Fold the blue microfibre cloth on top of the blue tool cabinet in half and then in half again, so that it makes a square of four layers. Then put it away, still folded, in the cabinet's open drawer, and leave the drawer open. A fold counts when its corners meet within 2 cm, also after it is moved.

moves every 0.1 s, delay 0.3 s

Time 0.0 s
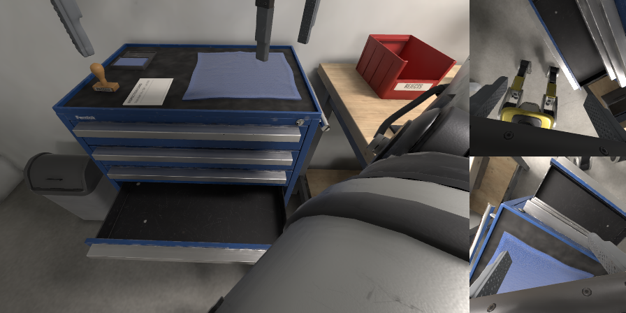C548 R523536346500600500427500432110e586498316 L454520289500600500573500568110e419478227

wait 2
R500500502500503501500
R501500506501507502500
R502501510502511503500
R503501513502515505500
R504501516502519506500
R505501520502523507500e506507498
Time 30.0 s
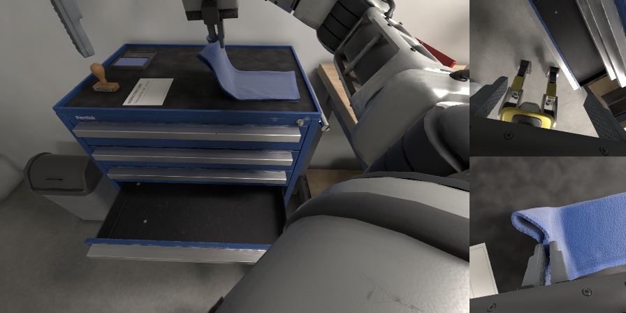C548 R494547390505593537600497494008e552525342 L454520289500600500573500568110e419478228

R544506497501501510500
R542514497501500510500
R538520497500500509500
R533524497500501508500
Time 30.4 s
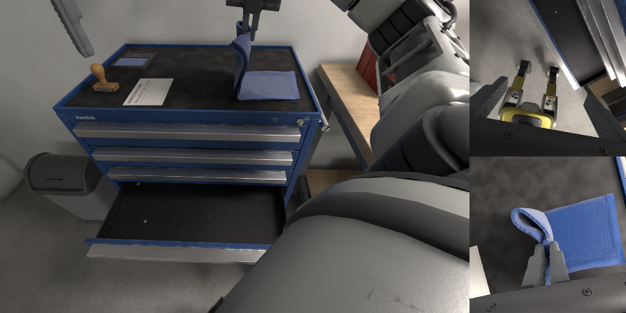C548 R514545388492592538599512493008e574528335 L454520289500600500573500568110e418478228

R527526498500501507500
R522527499500500507500
R518527499500500506500
R514526499501500506500
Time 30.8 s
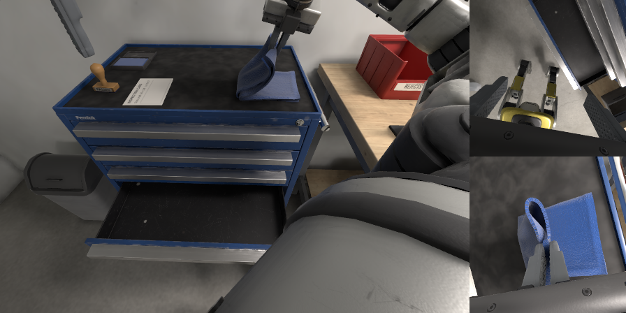C548 R528555387481590539597524493008e591530323 L454520289500600500573500568110e418478228

R509523499501500505500
R506520499500500504500
R503512500
hold
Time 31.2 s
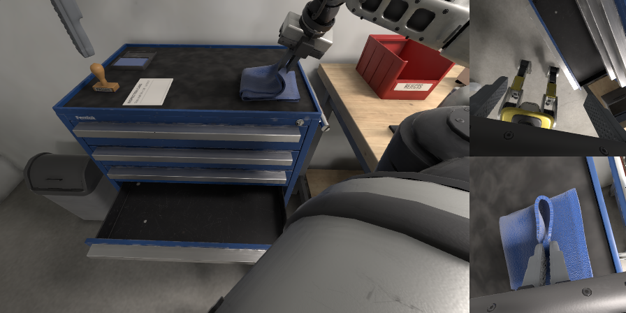C548 R535566387473588539594532493008e599529314 L454520289500600500573500568110e418478228

hold
hold
hold
hold
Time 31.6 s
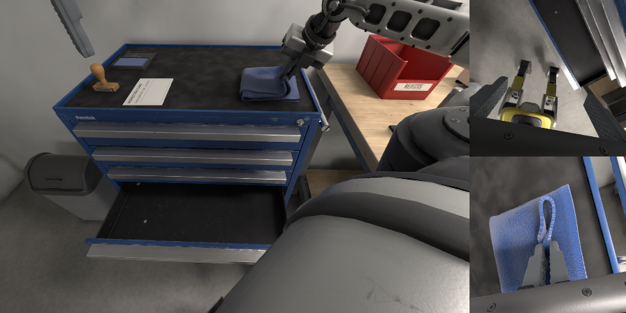C548 R535569387471587539594534493008e600528312 L454520289500600500573500568110e418478228

R500500500500500500510
hold
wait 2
R500499500500500500512
R500497500
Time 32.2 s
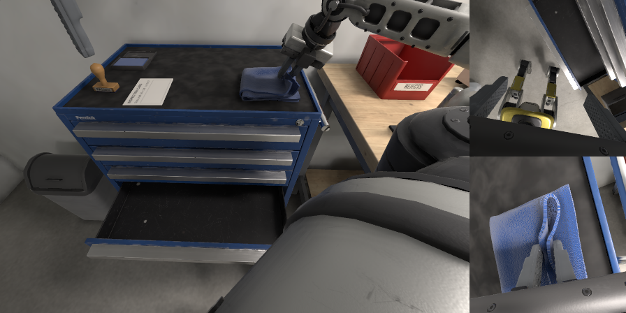C548 R535569387471587539594534493018e600528313 L454520289500600500573500568110e419478228

R502492498500500500507e501504500
R506485493
R505481492500500496506
R496481496499499488500
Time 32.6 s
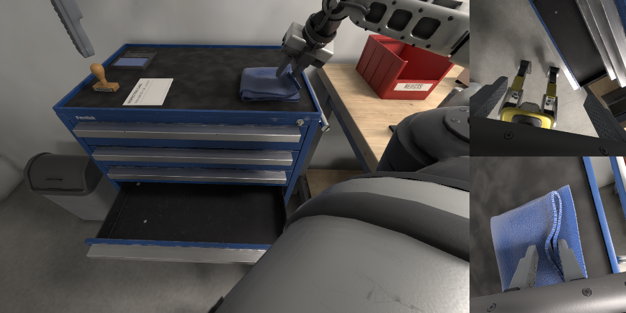C548 R536567386471587539594534493037e600529312 L454520289500600500573500568110e419478228

R484482502499498483506
R478485506499499481500
R473487504500499481506
R465491500501499481500
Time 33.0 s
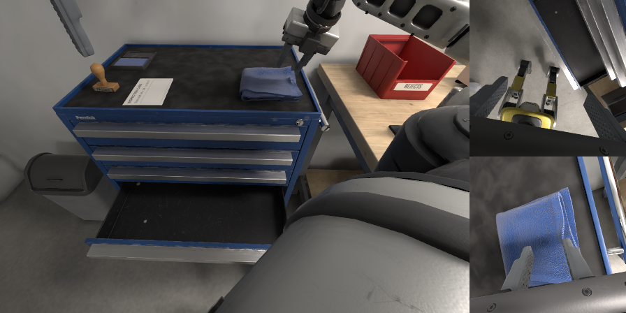C548 R534559385484591538598520494049e595529318 L454520289500600500573500568110e419478228

R459496495502500481505
R455500492503500482500
R462502492503500486500
R480501496501500493500
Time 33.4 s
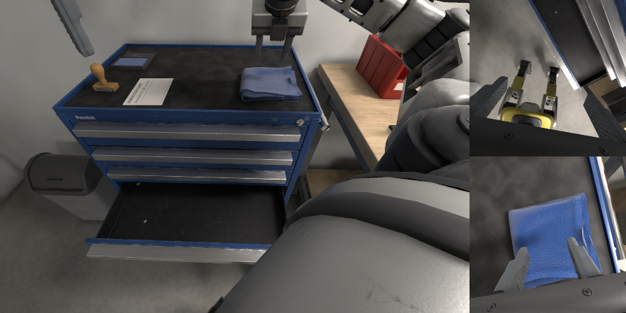C548 R520555385509592539600492495060e575530334 L454520289500600500573500568110e419478228

R496501499500500498500
hold
hold
R499500500
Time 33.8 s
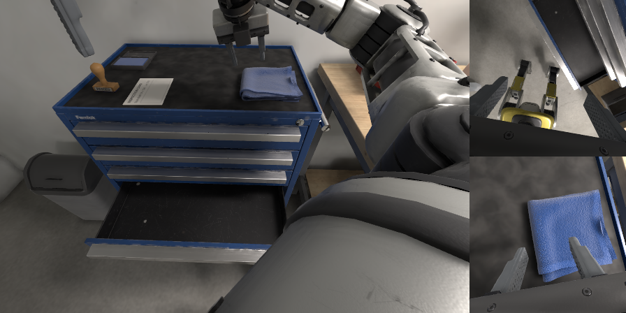C548 R510555383521589541598479495060e563530340 L454520289500600500573500568110e419478228

R500501501
R499509506498500499500
R499519511495501497500
R498524513494501497500
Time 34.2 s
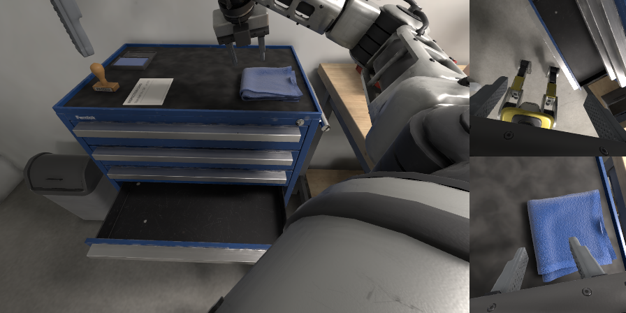C548 R510556383521589541598479495060e563531340 L454520289500600500573500568110e419478228

R499524512495501497500
R501521508497501498500
R501517505e501500500
R502515502e503502499
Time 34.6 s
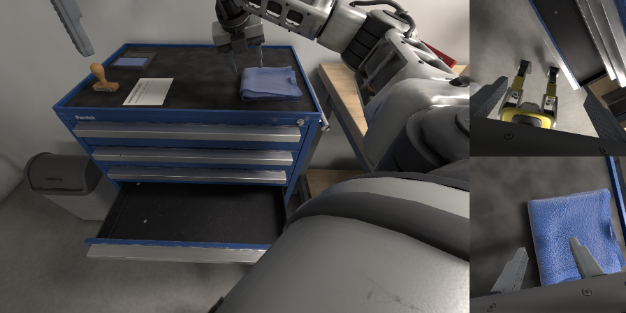C548 R509565388526591534597474495060e559533341 L454520289500600500573500568110e419478228

R503514500e504504499
R502510500
hold
hold
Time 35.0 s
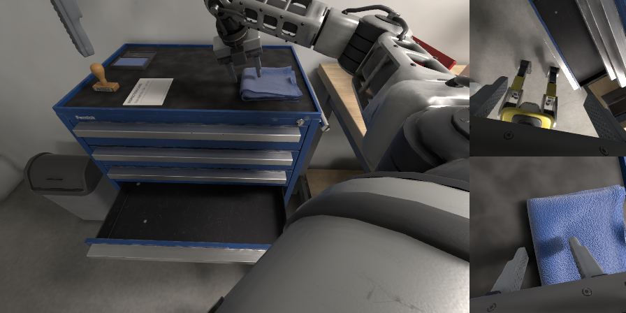C548 R510572389526591533596474495060e560534341 L454520289500600500573500568110e419478228

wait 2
R500501500
R500502500
hold
R500502500
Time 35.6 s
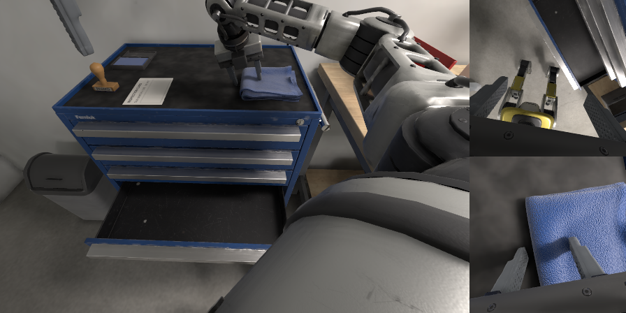C548 R510573389526591533596474495060e560534341 L454520289500600500573500568110e419478228

hold
R500503500499500500491
R502503500
R504502500500500499491
R506501500
R506501500500500500491
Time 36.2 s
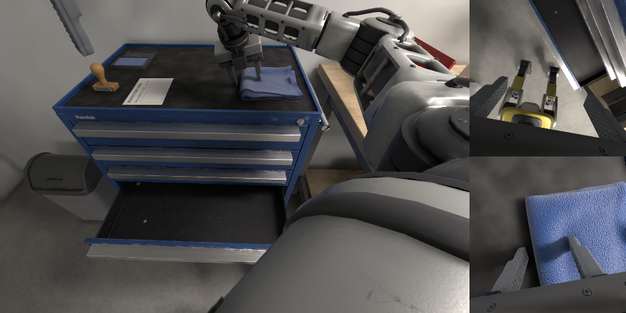C548 R510573389526591532596474495050e560534341 L454520289500600500573500568110e419478228

R506501500
R506502500500500500490
R506502500
R505502500500500500491
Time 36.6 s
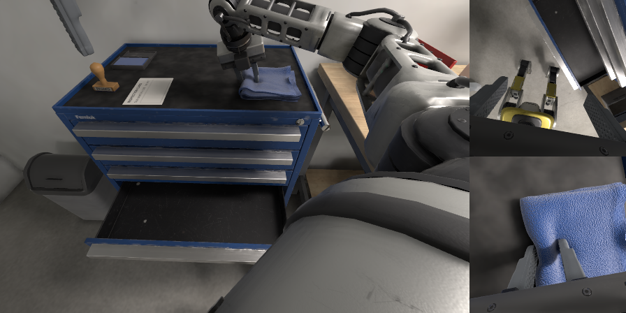C548 R512573389526591533596474495032e562534340 L454520289500600500573500568110e419478228

R506503500
R506503500499500500492
R508503500499500500492
R508504500500500500494
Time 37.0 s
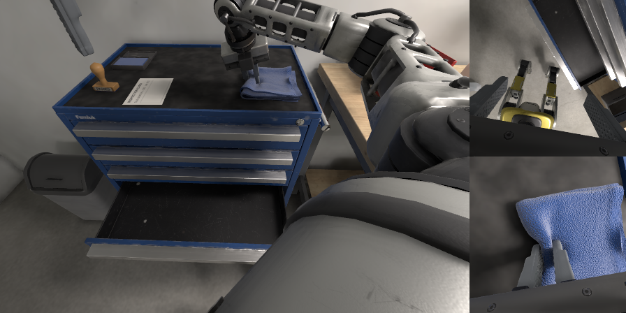C548 R514573389526591533596474495016e564534339 L454520289500600500573500568110e419478228

R506503500500500500494
R503503500499500500495
R502504500499500500495
R501504500500500499495
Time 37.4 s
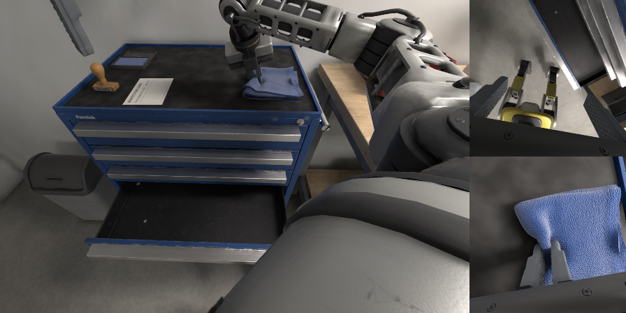C548 R517573389526591533596474495011e567534339 L454520289500600500573500568110e419478228

hold
R501504500499500500500
hold
hold
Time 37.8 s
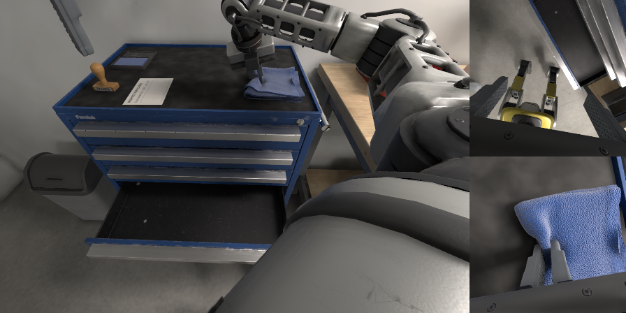C548 R517573389526590534596474495011e567534339 L454520289500600500573500568110e419478228

R503495500499500501500
R506486500499500502500
R511476499501500504500
R515467497503499505500
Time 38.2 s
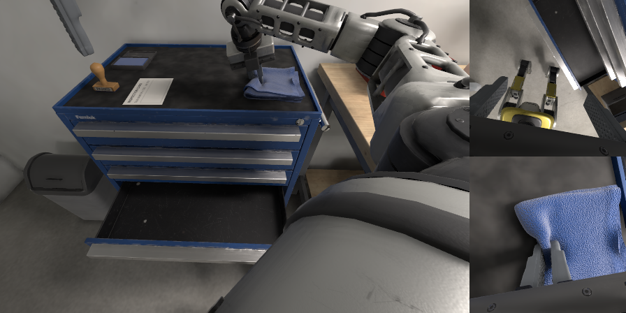C548 R517573389526591533596474496011e567534338 L454520289500600500573500568110e419478228

R516462494505499506500
R515460492507499507500
R513458490509499507500
R510457486511499507500
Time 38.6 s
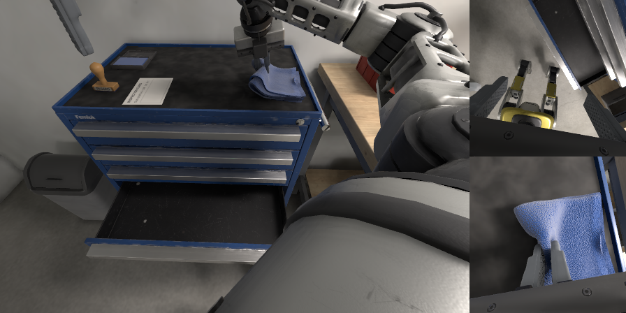C548 R523562388520591535598480496010e574531335 L454520289500600500573500568110e419478228

R504461478512499507500
R498467469511499506500
R492473461511499506500
R490478459510500505500
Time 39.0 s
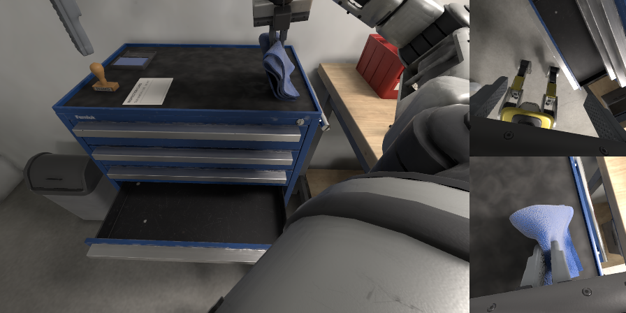C548 R528544382510587549599491495010e582528330 L454520289500600500573500568110e419478228

R493488473506500503500
R497496491
hold
hold
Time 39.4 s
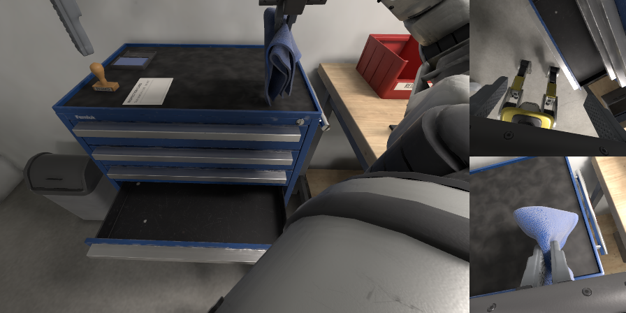C548 R525532367504578562600499495010e584527329 L454520289500600500573500568110e419478228

hold
hold
R499500500500500501500
R498500500
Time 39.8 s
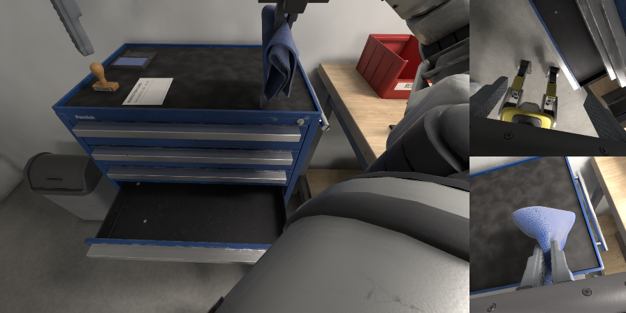C548 R525532366503578562600499495010e584527329 L454520289500600500573500568110e419478228

hold
hold
hold
hold
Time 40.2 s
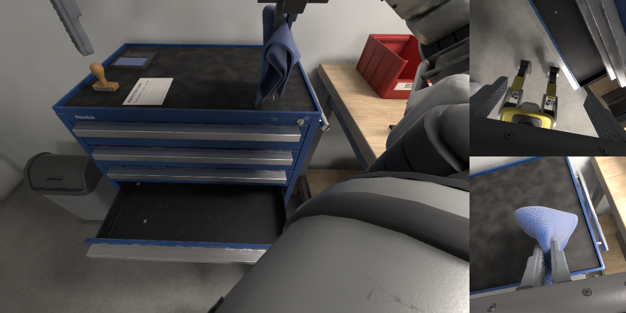C548 R524532366503578562600500496010e584527329 L454520289500600500573500568110e419478228

R499500498
R495500492e500493498
R491501485e500486499 Le499500500
R489500481e498484499
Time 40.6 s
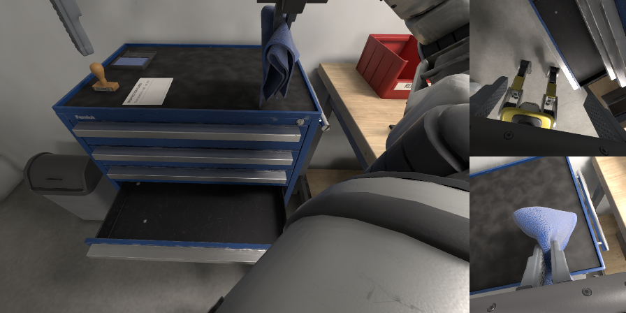C548 R524532366503578562600500495010e584527329 L454520289500600500573500568110e419478228

R489501480e496487501
R487501478e493484502
R481502469e487477504
R475503459e480468505
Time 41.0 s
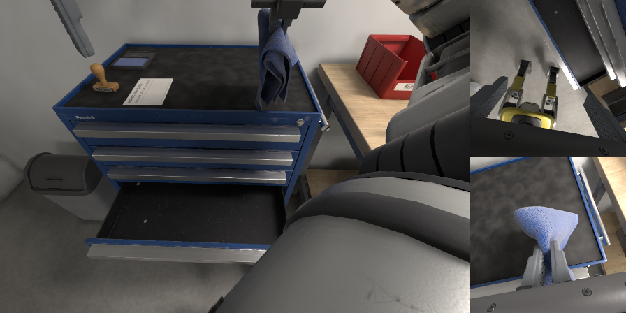C548 R520533359503578563600500495010e583522329 L454520289500600500573500568110e418478228

R472508457e475462503
R472514460498499501500e473460499
R472523465495500500500e468464500
R471530469493500500500e462474504
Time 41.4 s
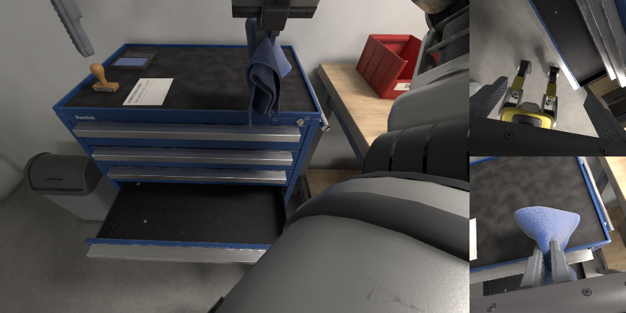C548 R511534345503578563600500495010e575508331 L454520289500600500573500568110e418478228

R471538473492500500500e460486508
R474542478492499500500e461496509
R480545485493499500500e466505510
R485548491494500500500e471512511
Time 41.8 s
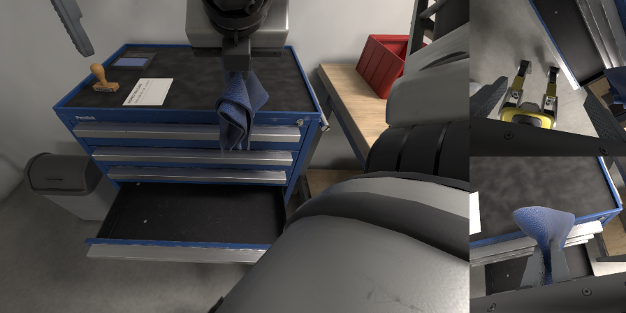C548 R499545330504582558600498495010e559497332 L454520289500600500573500568110e418478228

R490551496494500499500e476518511
R494553499494500499500e482527513
R498554501494500499500e487531512
R501554503495500499500
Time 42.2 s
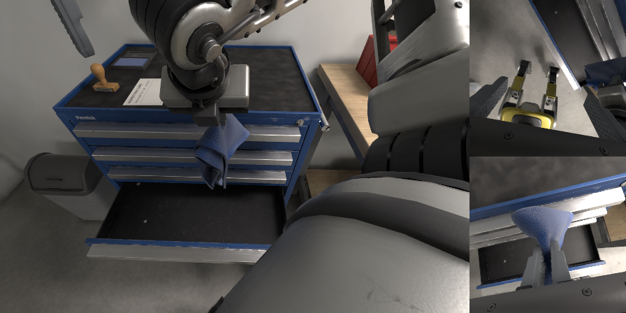C548 R491565324506587549600496495010e545501337 L454520289500600500573500568110e418478228

R503551503496499498500
R506550502497499498500
R510549502498499497500e496533506
R513549503498498497500e505541505
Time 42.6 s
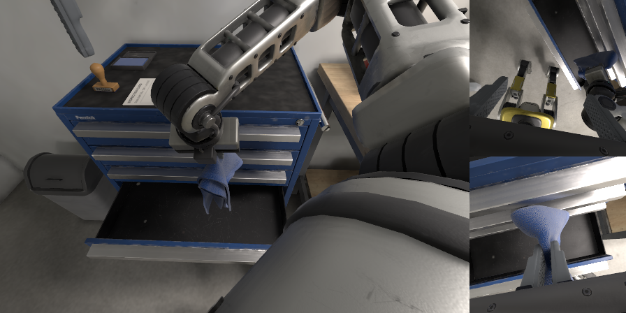C548 R491589325508590542600493496010e540514341 L454520289500600500573500568110e418478228

R513548503498498497500e507542503
R510548504499498497500e501536500
R503546504499498497500e493530499
R496544505498497497500
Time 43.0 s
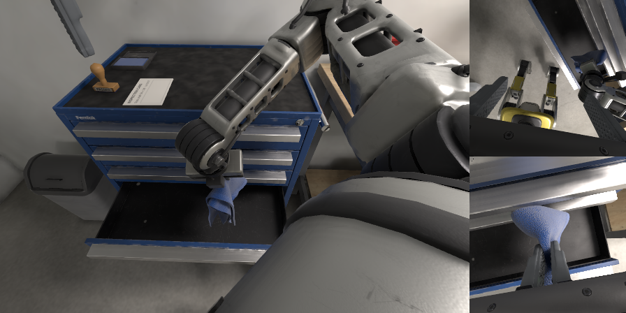C548 R495611326511591539599488498010e541530344 L454520289500600500573500568110e418478228

R488540505498497497500
R479535505498498497500
R470529505498499496500
R465524505
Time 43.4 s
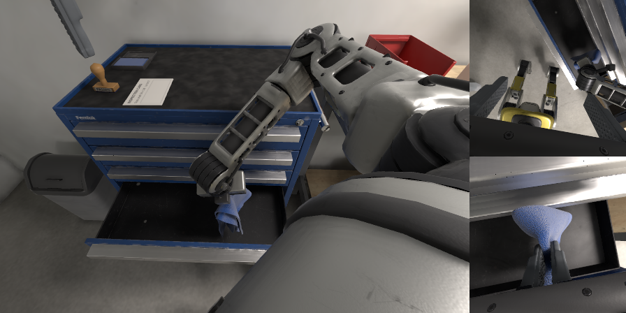C548 R495630328514592538599484501010e535542343 L454520289500600500573500568110e418478228

R464522504499500497500
R465522504500500497500
R466522503500500497500e465516483
R468522503e468516482
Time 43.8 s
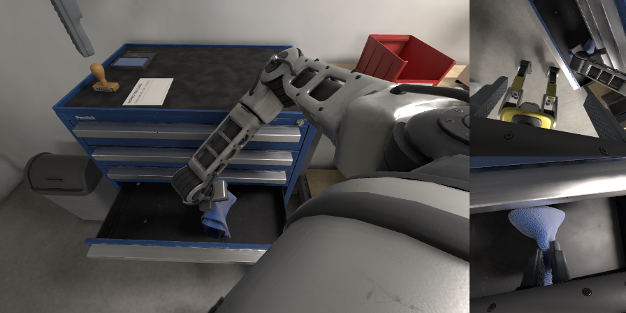C548 R483643331518592536598479502010e521550339 L454520289500600500573500568110e418478228

R471522503500499499500
R474522503499500499500
R476522502499500499500
R479522502
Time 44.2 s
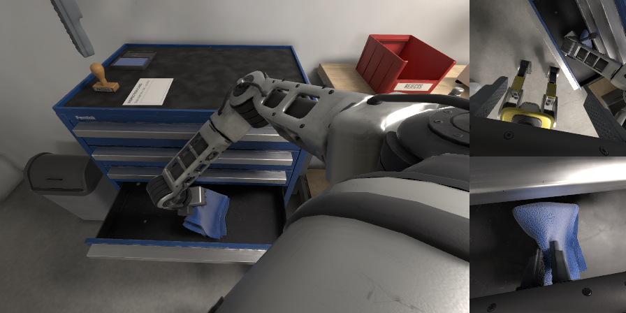C548 R468652332522591536597476502010e507557331 L454520289500600500573500568110e419478228

R482520501
R484518501
R485518501
R487516501500500499500
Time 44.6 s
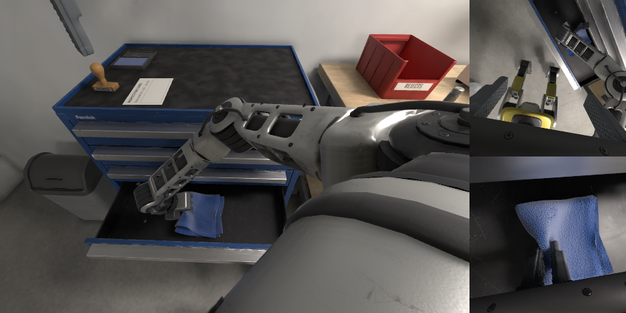C548 R458662333523591534597475502010e499566321 L454520289500600500573500568110e419478228

R493509500
R498503500
hold
hold
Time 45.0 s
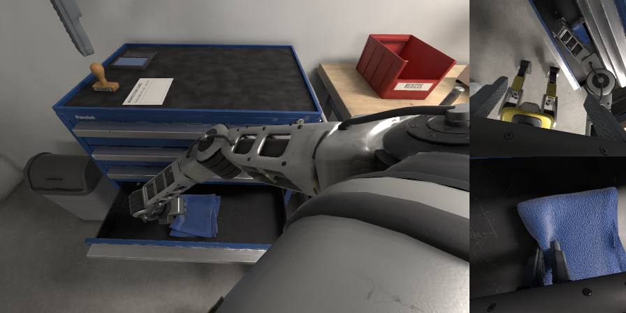C548 R452669333524591534597474502010e494572312 L454520289500600500573500568110e419478228

R500500500500500500520
hold
hold
hold
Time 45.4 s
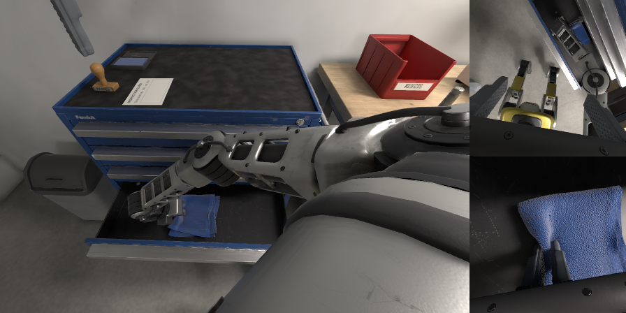C548 R452669333523591535597474502010e494572312 L454520289500600500573500568110e419478228

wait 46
R500499500500500500526
R500498500
R500494501500500500523
R498486501
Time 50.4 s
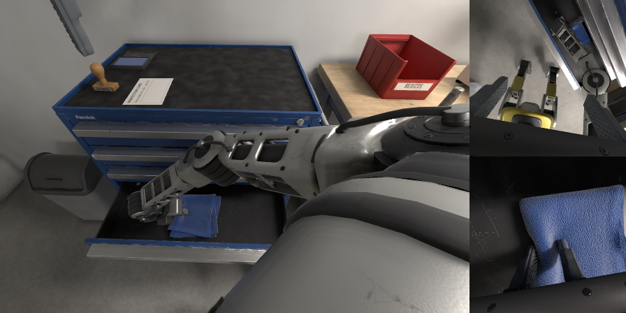C548 R452669333523591534597474502030e494572312 L454520289500600500573500568110e418478228

R497478501
R496474500
R499472499500500500513
R502467495500501503500
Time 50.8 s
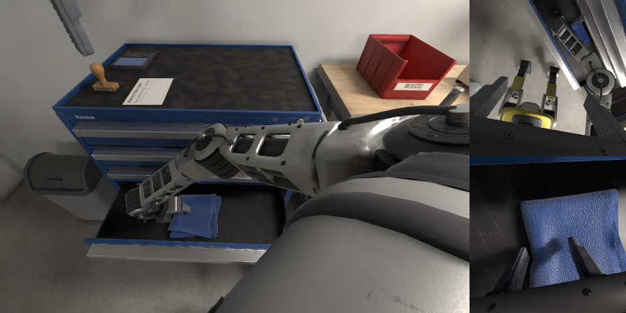C548 R452664333523591535597474502058e494568316 L454520289500600500573500568110e418478228

R506462492500502507510
R509460489500502509500
R512460487499502508510
R513460485499503508500e523472521
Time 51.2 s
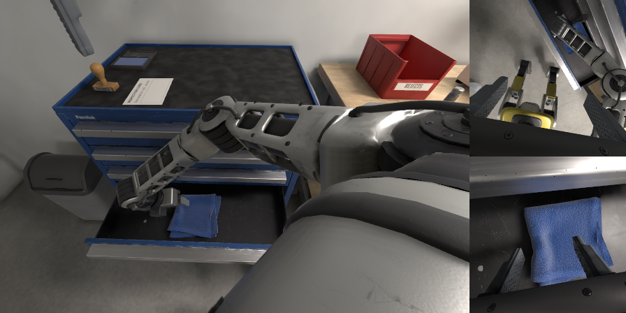C548 R452649331519592535598480501081e499557326 L454520289500600500573500568110e418478228

R514460484500503508510e523473518
R514461484500502508500e523477515
R512465486500502507500e519481511
R507479492500501504500e511488506
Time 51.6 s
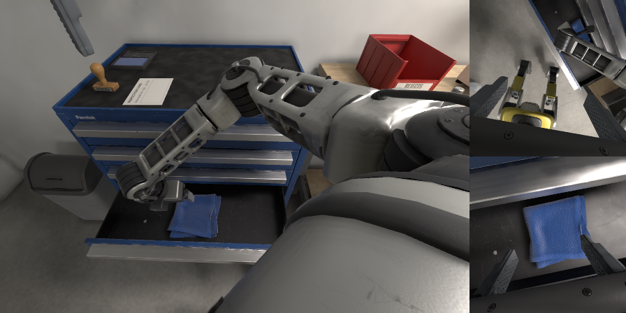C548 R458632325508594534600493498101e510546336 L454520289500600500573500568110e418478228

Re503494502
hold
hold
R510517503501500500480
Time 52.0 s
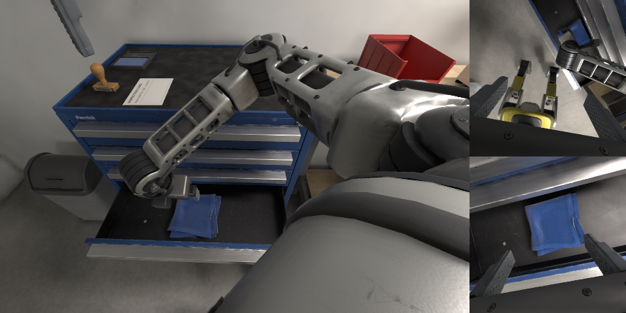C548 R461622322501594534600500496101e515540339 L454520289500600500573500568110e418478228

R520534506503500500460
R525542508503500500500
R523540509503500500486
R520539508503500500500
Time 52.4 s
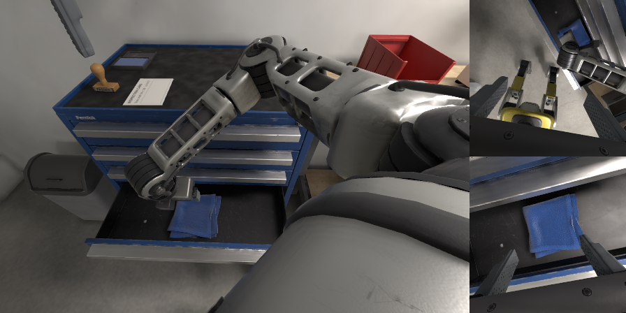C548 R465629323502593536600500496060e517544339 L454520289500600500573500568110e418478228

R516537507503500500493e502519495
R511535506503500500500e498517494
R507532506502500500493
R506532505502500500500
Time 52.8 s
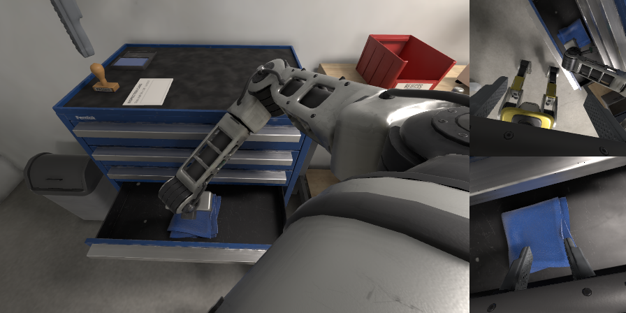C548 R474646327502592540600500496039e520553338 L454520289500600500573500568110e418478228

R505529505502500500500
R503518503
hold
hold
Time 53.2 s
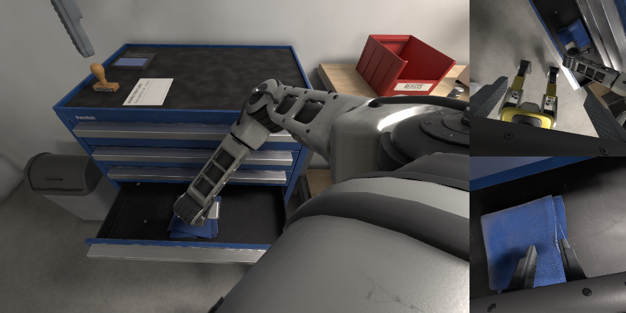C548 R477660329502590543600500496032e519561334 L454520289500600500573500568110e418478228

hold
R500500500
hold
R500503500500500500497
R501508501
R502511501500500500497
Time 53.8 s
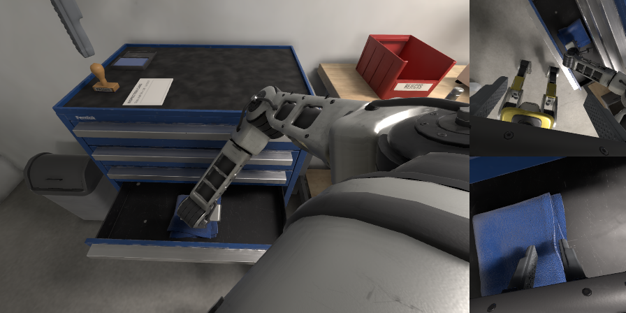C548 R477662329502590543600500496032e519562334 L454520289500600500573500568110e418478228

R502511501
R500510501
R500509501
R500506501
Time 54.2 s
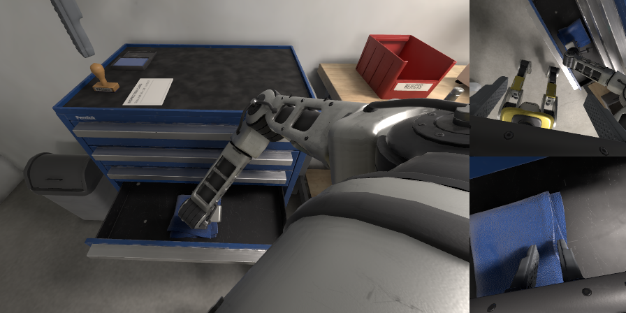C548 R477665329502590543600500496028e519564333 L454520289500600500573500568110e418478228

hold
hold
hold
R497500500500500500490
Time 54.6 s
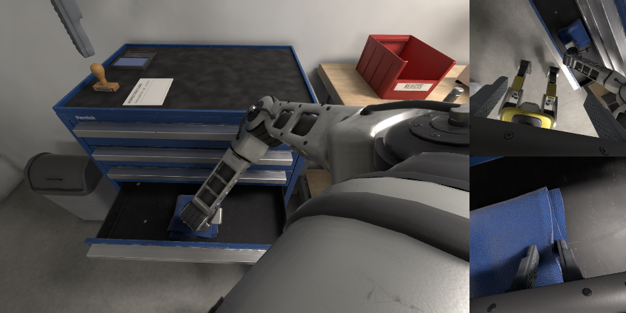C548 R477668330502590543600500496028e519566332 L454520289500600500573500568110e418478228

R493500500500500500490e492499498
R491500500500500500491
R492500501500500500491
R496500500500500500495
